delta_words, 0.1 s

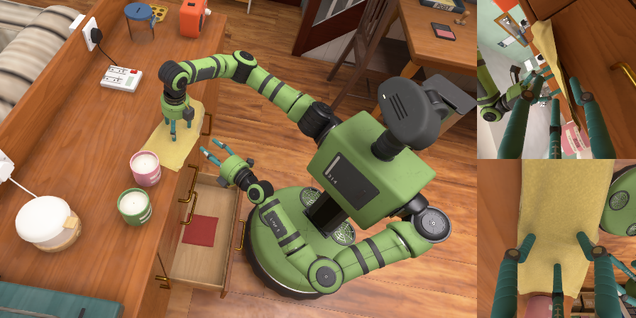R -102 786 614, 0 100 0, 91 0 42, 71. L 11 793 547, -69 14 71, 10 99 -10, 48. Camera 1383, 11 83 54, 99 -13 0

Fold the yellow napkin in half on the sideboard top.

R down 2 tipaway 0 close 1 L left 4 down 1 away 5 tipaway 1 ccw 1 tipleft 1
